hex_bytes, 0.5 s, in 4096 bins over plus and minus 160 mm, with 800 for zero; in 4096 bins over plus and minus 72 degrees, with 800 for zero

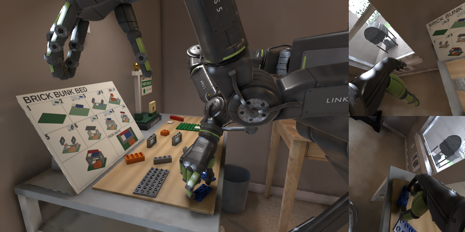R 71 329 440, 1 100 0, -65 1 -76, 37, tips 15 11 112, 15 82 113, 6 43 74, -10 40 65, -22 39 59. L -101 11 300, 0 100 0, 100 0 9, 96, tips 15 12 123, 21 -106 124, 4 -106 125, -13 -107 122, -28 -104 102. Base. Camera 348, 0 27 96, 100 0 0

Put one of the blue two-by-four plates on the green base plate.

7FF7F78328008008009E48008008008008008008008008008008008008008008008048037FE800800800000800800800800800800800800800800800800800800800800800800
